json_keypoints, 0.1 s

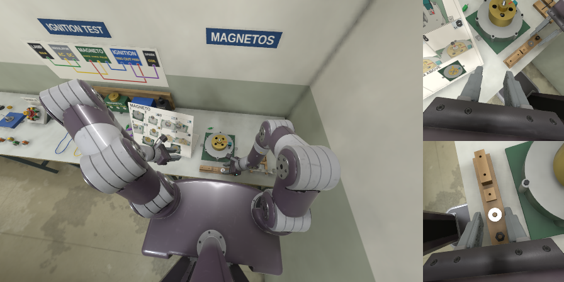R 296 -42 851, 5 56 -83, 100 -9 -1, 40. L 292 229 1007, 40 -47 -79, -76 -64 0, 40. Base. Camera 7 8 1687, 49 6 -87, 11 -99 0
{"right": {"points": [290.5, -109.3, 950.1, 265.8, -39.8, 850.8, 326.0, -45.1, 850.5]}, "left": {"points": [244.1, 285.5, 1101.1, 269.2, 209.6, 1006.8, 314.8, 248.1, 1006.8]}, "base": [0.0, 0.0, 0.000]}

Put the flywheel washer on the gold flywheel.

{"right": {"points": [291.2, -98.7, 935.3, 267.4, -29.1, 835.8, 327.6, -34.4, 836.0]}, "left": {"points": [244.7, 286.0, 1100.7, 269.8, 210.0, 1006.4, 315.3, 248.5, 1006.4]}}
